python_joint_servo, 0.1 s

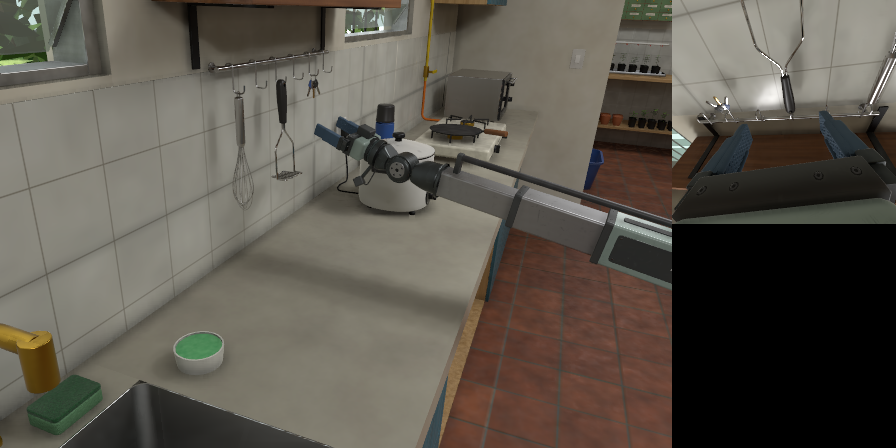R joints 53 98 162 154 3 11 -4, 664 -806 338, 57 -76 32, 80 59 -2, 94. Camera 1168 438 627, -36 -85 -38, -93 38 3
arm.servo_j([0.918, 1.715, 0.162, 0.154, 0.046, 0.186, -0.068])
arm.gripper.move(0.094)

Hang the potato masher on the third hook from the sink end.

finish()
